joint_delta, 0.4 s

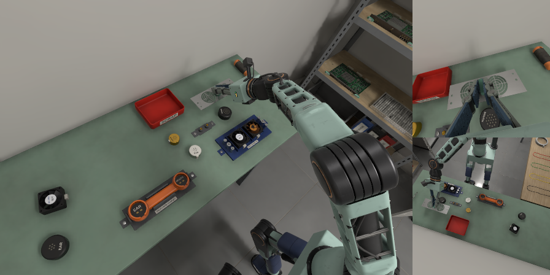R joints -17 39 -54 101 -86 -38 -86, 688 -210 87, 73 -8 -68, -11 -99 0, 11. Torso joints 252. Base. Camera 366 335 722, 27 -47 -84, -71 -68 15

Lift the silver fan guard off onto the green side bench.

R534554540474591505435489
